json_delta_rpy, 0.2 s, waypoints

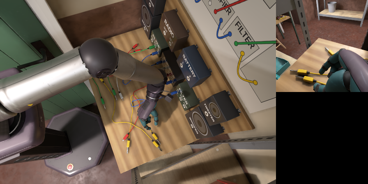R 534 -180 65, 13 -63 -77, -98 -20 0, 12, tips 14 28 125, 15 66 126, 6 43 74, -10 40 66, -21 39 59. Base. Camera 404 -233 892, 15 27 -95, 92 -38 4

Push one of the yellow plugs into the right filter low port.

{"arm": {"position": {"x": -5.3, "y": -29.8, "z": -25.6}, "rotation": {"roll": 0.0, "pitch": 0.1, "yaw": 2.5}, "thumb": {"thumb_x": 0.2, "thumb_y": 0.1, "thumb_z": 0.0}, "index": {"index_x": -0.1, "index_y": -0.3, "index_z": 0.0}, "middle": {"middle_x": 0.0, "middle_y": 0.0, "middle_z": -0.4}, "ring": {"ring_x": -0.1, "ring_y": 0.8, "ring_z": -0.3}, "little": {"little_x": 0.0, "little_y": 0.4, "little_z": -0.5}}, "base": {"forward": 0.1, "left": 0.0, "turn_left": 0.0}}
